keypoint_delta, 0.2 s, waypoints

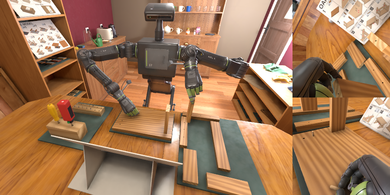R -60 597 716, 46 86 22, 44 -1 -90, 0, tips 18 36 106, 19 53 108, 6 43 74, -10 40 66, -21 39 60. L 230 397 592, 29 96 -6, 23 -1 97, 37, tips 15 -10 125, 15 -82 125, 6 -44 67, -10 -42 59, -22 -41 54. Base. Camera 1397, 0 56 83, 100 0 0

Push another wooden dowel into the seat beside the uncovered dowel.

R500496500500501501500501501t500502499i500497498m500500495r500500495l501501495 L500500499497500486504500514t500495500i501506500m500500500r500500501l500500500 B500500500
